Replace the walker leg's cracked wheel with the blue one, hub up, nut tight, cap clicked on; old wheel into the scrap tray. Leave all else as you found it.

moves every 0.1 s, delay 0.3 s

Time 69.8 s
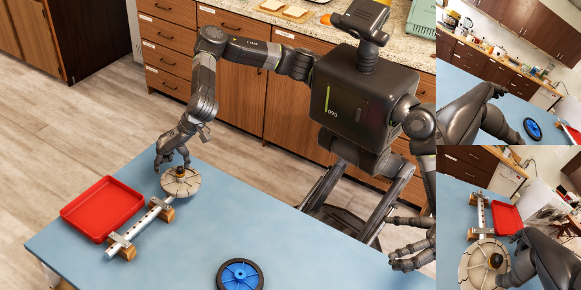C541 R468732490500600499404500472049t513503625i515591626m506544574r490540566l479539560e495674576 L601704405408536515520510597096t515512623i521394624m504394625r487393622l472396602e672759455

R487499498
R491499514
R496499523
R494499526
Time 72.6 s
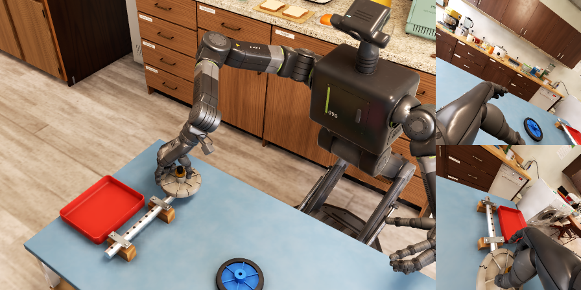C541 R468732479500600500404500472050t515502625i515591626m506544574r490540566l479539560e497674566 L602704405408536515520510598096t515512623i521394624m504394625r487393622l472396602e673759454

R491499526t493501500
R498499522t491506500
R511499512t493509501
R517499495t499503500
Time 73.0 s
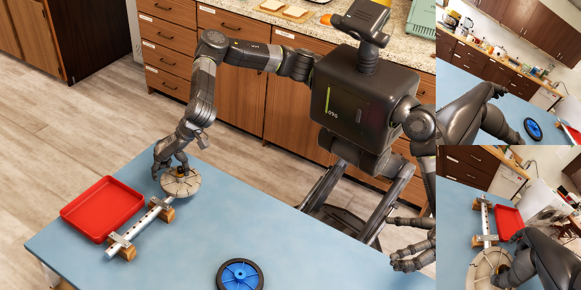C541 R466732485500600500404500472055t522497624i515591626m506544574r490540566l479539560e496675572 L602704405408536515520510597096t515512623i521394624m504394625r487393622l472396602e673759454

R514499483t501500500
R508499485
hold
Rt501499500
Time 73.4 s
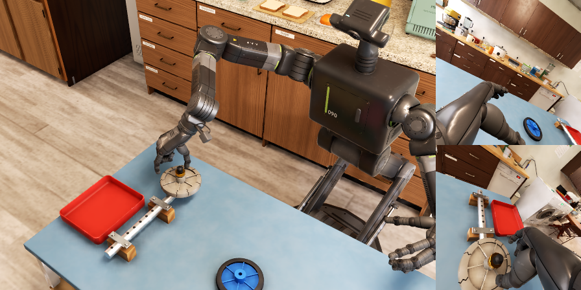C541 R468732490500600500404500472049t513504624i515591626m506544574r490540566l479539560e495674576 L601704405408536515520510597096t515512623i521394624m504394625r487393622l472396602e672759454

hold
hold
hold
R499499487
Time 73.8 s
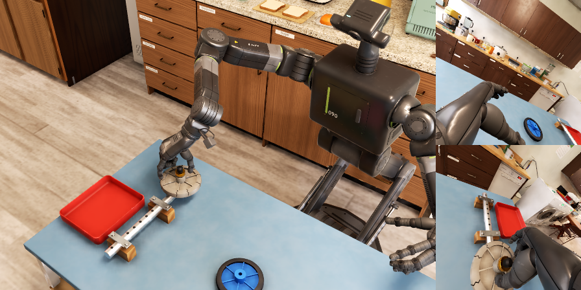C541 R470732486500600500404500472050t514503624i515591626m506544574r490540566l479539560e496674572 L602704405408536515520510597096t515512623i521394624m504394625r487393622l472396602e673759454

R497500476
R492500482
R488499498
R491498513
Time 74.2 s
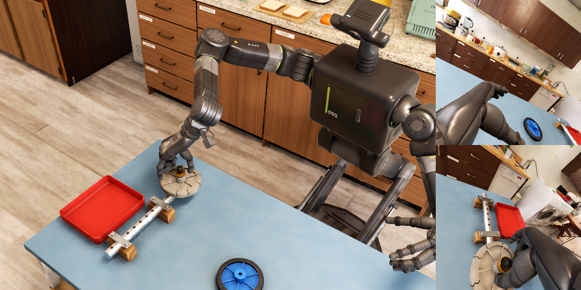C541 R470731484500600500404500472050t515502624i515591626m506544574r490540566l479539560e496674570 L602704405408536515520510597096t515512623i521394624m504394625r487393622l472396602e673759454

R496498523
R494499526
R490500526t494502500
R498499521t492506501e499496519
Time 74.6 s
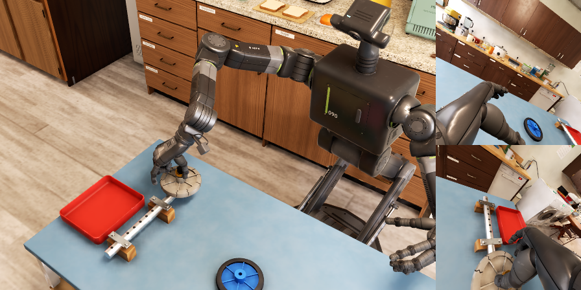C541 R466732481500600500404500472051t516502624i515591626m506544574r490540566l479539560e496675567 L602704405408536515520510597096t515512623i521394624m504394625r487393622l472396602e673759454

R511499512t493508501
R518499496t499503500
R515498482t501500500
R507499472
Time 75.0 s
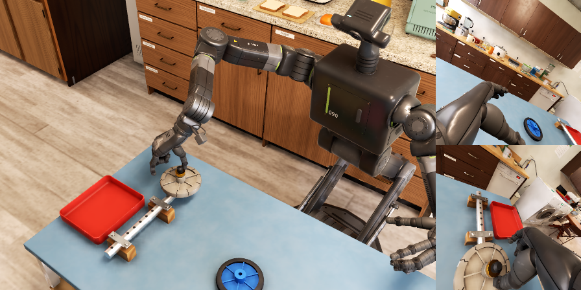C541 R465732490500600500404500472052t515501624i515591626m506544574r490540566l479539560e495675576 L602704405408536515520510597096t515512623i521394624m504394625r487393622l472396602e673759454

R498499470
R490499482
R487499499
R491499514
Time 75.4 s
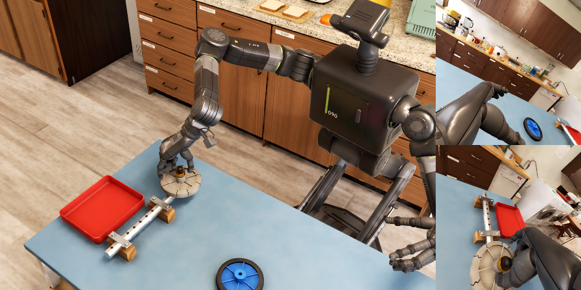C541 R470732484500600500404500472050t514503625i515591626m506544574r490540566l479539560e496674570 L602704405408536515520510597096t515512623i521394624m504394625r487393622l472396602e673759454

R496499523
R494498526
R490499526t494501500
R498499522t491505500
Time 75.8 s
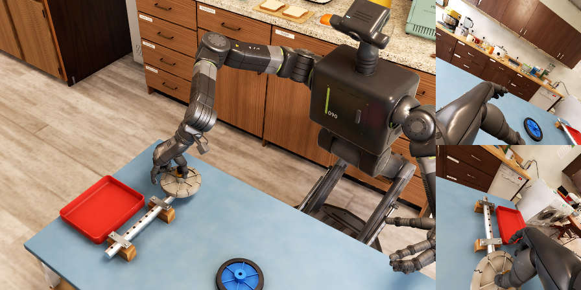C541 R466732481500600500404500472050t516502625i515591626m506544574r490540566l479539560e497675567 L602704405408536515520510597096t515512623i521394624m504394625r487393622l472396602e673759454

R511500513t493509500
R516500495t498503500
R513498483t501500500
R508498485
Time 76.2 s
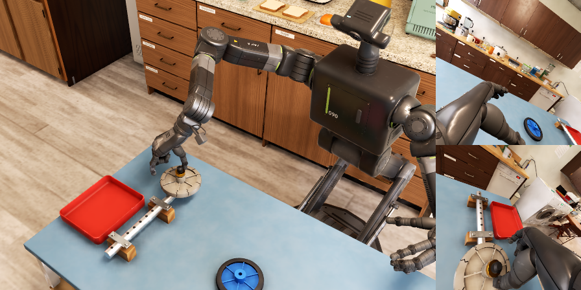C541 R465732490500600500404500472052t515500624i515591626m506544574r490540566l479539560e495675577 L602704405408536515520510597096t515512623i521394624m504394625r487393622l472396602e673759454

hold
hold
hold
hold
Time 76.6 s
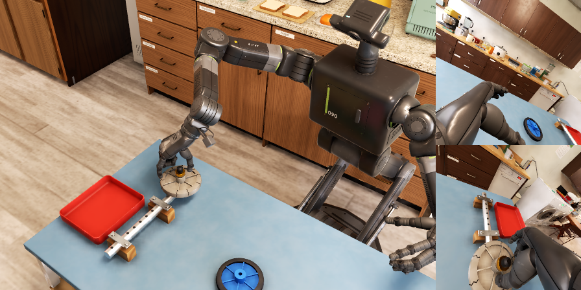C541 R470732486500600500404500472050t514503624i515591626m506544574r490540566l479539560e496674573 L602704405408536515520510597096t515512623i521394624m504394625r487393622l472396602e673759454

hold
R502499502497502501500t501506500i500495500
R505499504494505501500t501512500i500489500
R507499506491508501500t500512500i499489500
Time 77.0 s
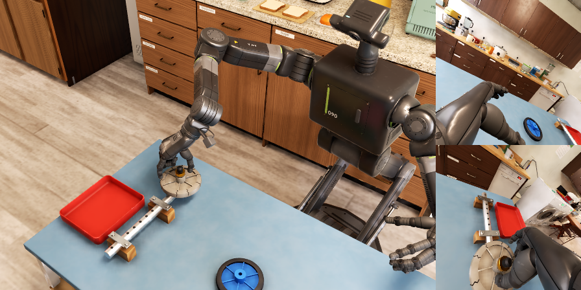C541 R470732486500600500404500472050t515503624i515591626m506544574r490540566l479539560e496674573 L602704405408536515520510597096t515512623i521394624m504394625r487393622l472396602e673759454

R509500506489510502500t500511500i500489500
R508500506488511502500t500499500i500499500
R506500505488511502500t501514498i502485498m500500499r500500498l500501499e499501507
R503500503488512502500t500499500i500497500m500500501r500501500e499501506
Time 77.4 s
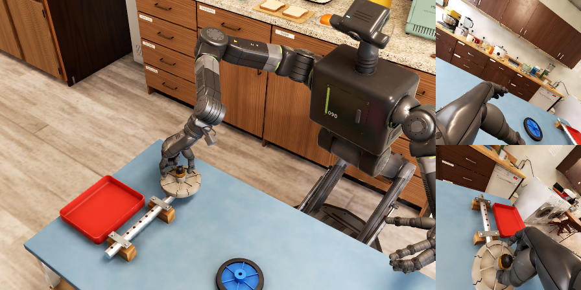C541 R471732487499600492402497478036t515512624i515582626m506544574r490540566l479539560e495675575 L602704405408536515520510597096t515512623i521394624m504394625r487393622l472396602e673759454

R502500503488512502500t500503500i500495500r500501500
R502500503487512502500t500508499i500492499m500500501
R502499503487512503500t502530492i503471491m500500497r500500497l500500498
R501500503487512503500t500501500i500499500m500500499r500499500l500499501
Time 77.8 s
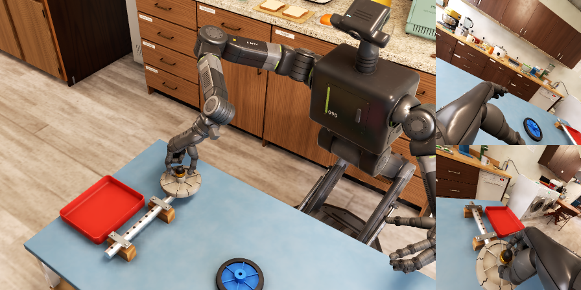C541 R474732488493597475400491496021t516521624i516571625m506544573r490540565l479539559e495675579 L602704405408536515520510597096t515512623i521394624m504394625r487393622l472396602e673759454

R502500503487512502500i499506501m500500501
R503500503487513502500t500492502i500507501m500500502r500500502
R502500502487512502500
R502501501487512502500t500499501i500501500
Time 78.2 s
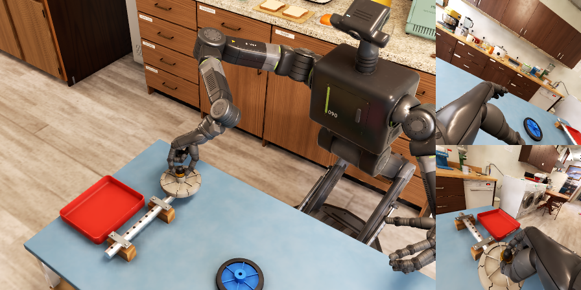C541 R474732488483590459402489516012t515528623i515567625m506544572r490540564l479539558e494678580 L602704405408536515520510597096t515512623i521394624m504394625r487393622l472396602e673759455

R501501502487512502500t500501500i500499500
R502501502487512503500
R502500502487512503500
R502500502488512502500
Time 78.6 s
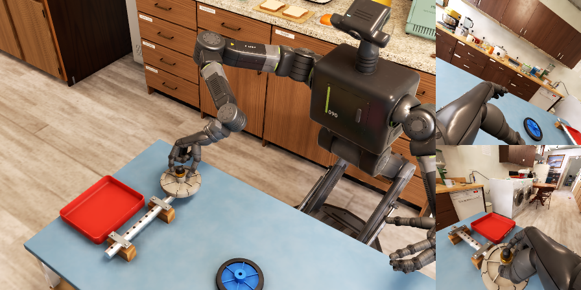C541 R474732488472580447407491535023t515520625i515574626m506544574r490540566l479539560e493681579 L602704405408536515520510597096t515512623i521394624m504394625r487393622l472396602e673759455

R501500501489510502500
R501500501491508502500
R501500502494505501500e501501494
hold
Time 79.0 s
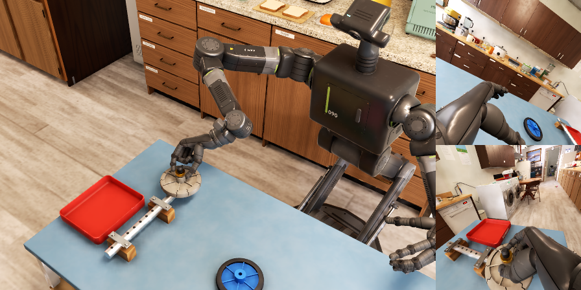C541 R474732488459568439415496552022t515522625i515573626m506544574r490540566l479539560e493685576 L602704405408536515520510597096t515512623i521394624m504394625r487393622l472396602e673759454

hold
R500499501500500500500
hold
hold
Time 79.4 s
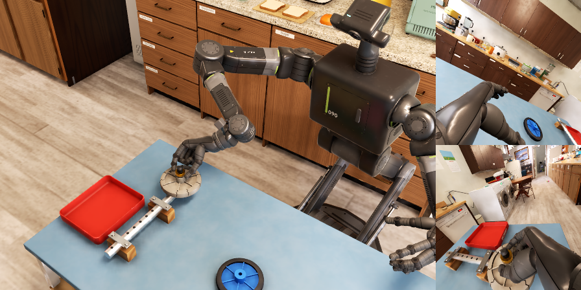C541 R474732488453561436419500559022t515522625i515573626m506544574r490540566l479539560e493686574 L602704405408536515520510597096t515512623i521394624m504394625r487393622l472396602e673759454

hold
Rt500506500i500494500
R501500502
Ri500494500
Rt500505500i500499500
R500499501t500505500
Rt502522493i503476492m500500498r500500498l500501499
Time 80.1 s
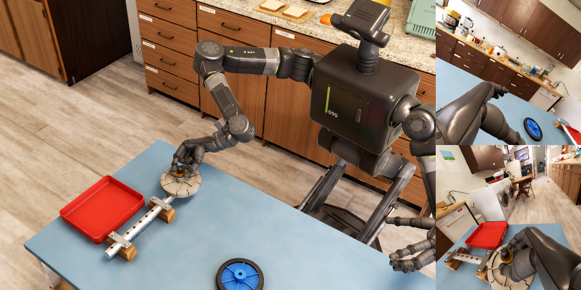C541 R474732488453561436420500559016t515525625i515569626m506544574r490540566l479539560e493686574 L602704405408536515520510597096t515512623i521394624m504394625r487393622l472396602e673759455

Rt505541480i508456478m500500497r500500497l501500497
Rt508553464i512446461m500500497
Ri512447462m500500497r500500497l501501497
Rt508553464i513446461m500500497r500500497l501500497
R499498504500501500500t508549467m500500497
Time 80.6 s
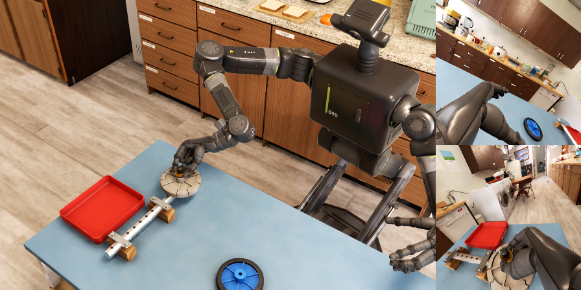C541 R474732488453561436419500559011t515530624i515567625m506544572r490540564l479539558e493686574 L602704405408536515520510597096t515512623i521394624m504394625r487393622l472396602e673759455

Rt508546469i514441461m500500497r500500497l500500498
R497498505500500500500
R497498505500493500500i514441461m500500497r500500497l500500498
R496498506499485500500
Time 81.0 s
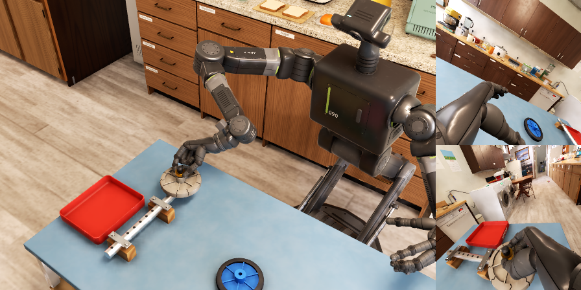C541 R475733487454562437419500559008t515535623i515572624m506544569r491540561l479539555e493686573 L602704405408536515520510598096t515512623i521394624m504394625r487393622l472396602e673759455

R495498507499481500500m500500497r499501498l500501498
R494498506500481500500
R494498505500481500500
R494498505499481500500i514442462m500501498r500501499l500501499
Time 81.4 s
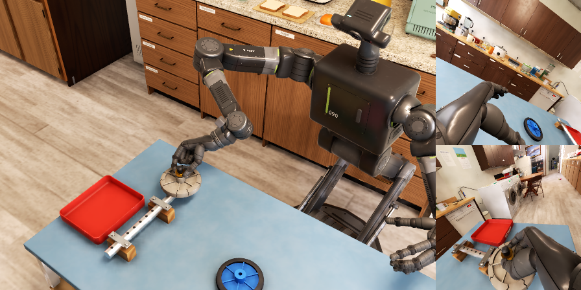C541 R475733487463562430411500547008t516534623i514571624m506544565r491540558l479539553e492686579 L602704405408536515520510597096t515512623i521394624m504394625r487393622l472396602e673759454

R494498505499481500500
R493498504500480500500
R493498504500480500500t507547468r500501499l500501499e505501528
R493498503499481500500e505499523
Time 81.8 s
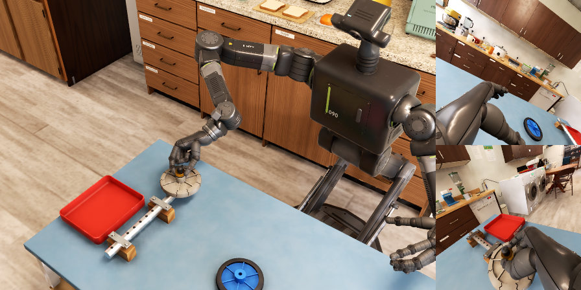C541 R475733488484562423402500520008t516534623i514571624m506544563r490541557l478541552e492687593 L602704405408536515520510597096t515512623i521394624m504394625r487393622l472396602e673759454

R492498503499481500500e505497518
R492498502500481500500
R492499502500481500500
R492499501499482500500e501495505
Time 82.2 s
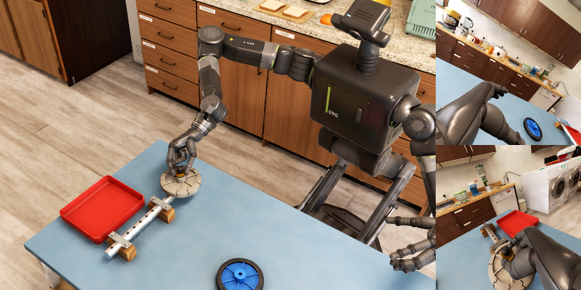C541 R475733488507562422400500491009t515534623i514571624m506545562r490542556l478542551e494688604 L602704405408536515520510597096t515512623i521394624m504394625r487393622l472396602e673759454

R493498501499489500500e501498503
hold
hold
hold
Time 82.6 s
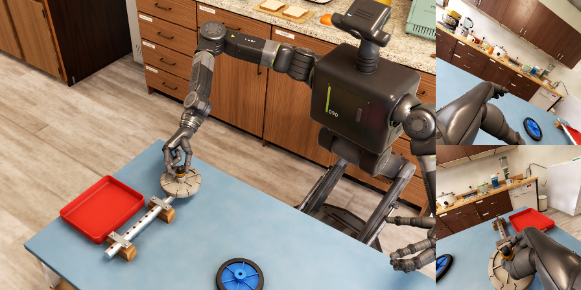C541 R474733488528561426407500465009t515534623i514571624m506545562r490542556l478542551e495686608 L602704405408536515520510597096t515512623i521394624m504394625r487393622l472396602e673759455

Rt503527488i506466488
R495497501t500499500i500499500
Ri500501500
Rt500501499i500504500
Rt501502499i500504500
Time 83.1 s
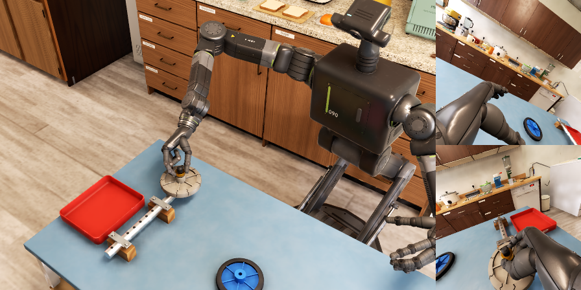C541 R474733488529561427407500464010t515532623i515570624m506545562r490542556l478542551e495686608 L602704405408536515520510597096t515512623i521394624m504394625r487393622l472396602e673759455

Rt501501499i500504500
Rt500491500i500510501m500499504r500500503l500498503
Rt500480500i500515501m500499506r500499504
Rt500472499i500519501r500498508l501498506
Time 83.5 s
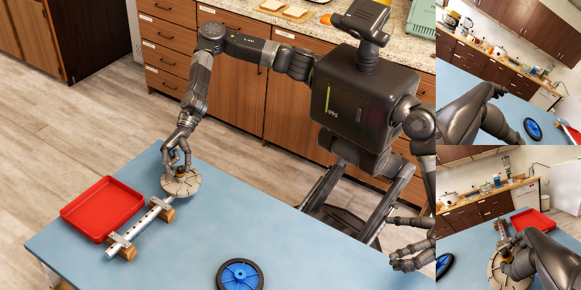C541 R473732488529561427407500464016t515528624i515573624m506545562r490542556l478542551e495686608 L602704405408536515520510597096t515512623i521394624m504394625r487393622l472396602e673759455

Rt500480500i500516500m500500506
Rt500491500i501508500m500500506
R501498500501500501500i501501500r500500502l500500502
R500498499505500502500i501497500m500500503r500500502l500500502
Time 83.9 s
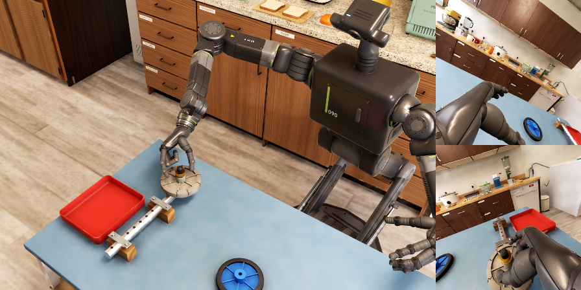C541 R473732489529561426407500464046t515506624i514591625m506544568r490541562l478540555e495686608 L602704405408536515520510597096t515512623i521394624m504394625r487393622l472396602e673759455

R500498499509500503500i500496500e499492491
R500497498512501504500
R501497498515502505500l500500501
R501496497517502506500
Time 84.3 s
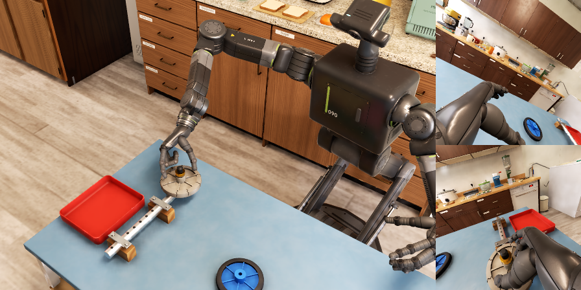C541 R473732488527565429407500464052t515502624i515594625m506543574r490540565l478539558e495684607 L602704405408536515520510597096t515512623i521394624m504394625r487393622l472396602e673759455

R501496497518501506500e499487479
R500497497518501506500e499490477
R500498497518502506500
R500497497518502506500
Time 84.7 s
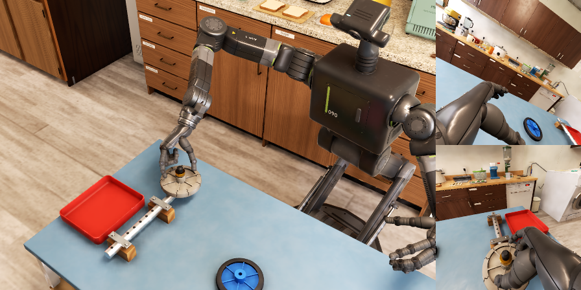C541 R472732488520581445406501466051t515502624i515592625m506543574r490540566l478539559e495678601 L602704405408536515520510597096t515512623i521394624m504394625r487393622l472396602e673759455

R499497497518502506500
R497498496517501506500
R497499496517501506500
R497499497516502506500
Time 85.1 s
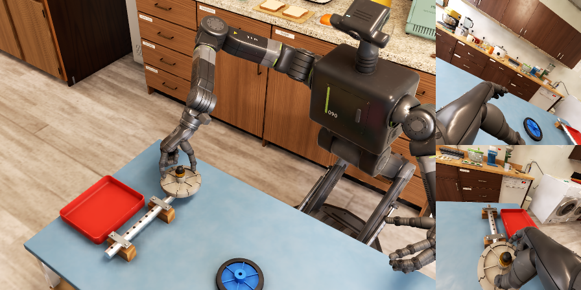C541 R472732487512594468405501469051t515502624i515592625m506543574r490540566l478539559e495672590 L602704405408536515520510597096t515512623i521394624m504394625r487393622l472396602e673759454

R497498497514502505500
R498499498510501504500
R499499499506500502500
R499499501503500501500
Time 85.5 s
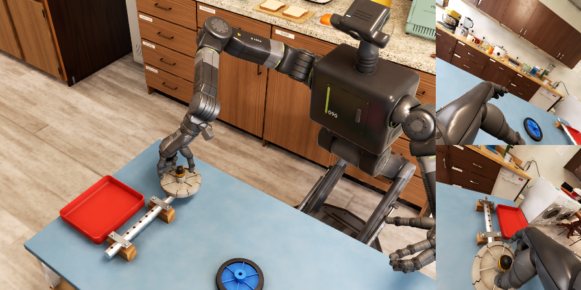C541 R470732486503600492404500471051t515502624i515592625m506543574r490540566l478539559e498667577 L602704405408536515520510597096t515512623i521394624m504394625r487393622l472396602e673759454

hold
hold
hold
hold
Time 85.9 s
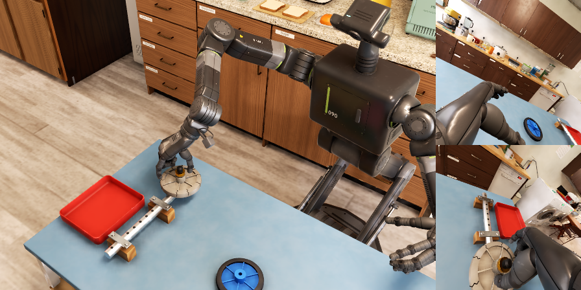C541 R469732486500600500404500472051t515502624i515592625m506543574r490540566l478539559e499665571 L602704405408536515520510597096t515512623i521394624m504394625r487393622l472396602e673759454

R500500488
R499500476
R494499482
R489498497
R491498514
R496499523
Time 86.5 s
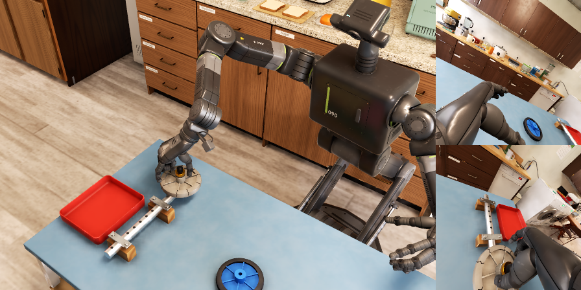C541 R469732481500600500404500471051t515502624i515592625m506543574r490540566l478539559e500666565 L602704405408536515520510597096t515512623i521394624m504394625r487393622l472396602e673759454

R494499526
R490500526t494502500
R498499522t491505501
R510499513t492508501
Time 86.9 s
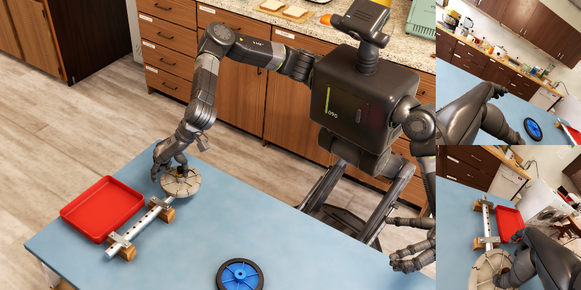C541 R466732483500600500404500471052t521501624i515592625m506543574r490540566l478539559e499667568 L602704405408536515520510597096t515512623i521394624m504394625r487393622l472396602e673759454

R516500495t498503500e500501496
R513499483t501500500e500505484
R508499486
Rt502499500
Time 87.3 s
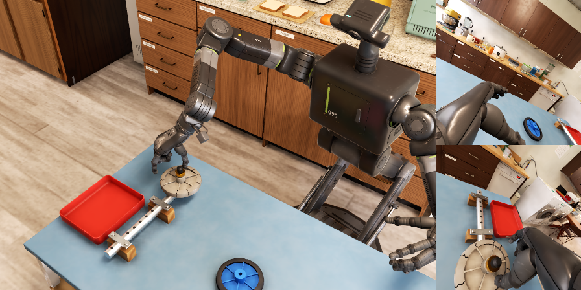C541 R466732491500600500404500472051t513502625i515592625m506543574r490540566l478539559e498666576 L602704405408536515520510597096t515512623i521394624m504394625r487393622l472396602e673759454

hold
R500499502
R500499501
hold
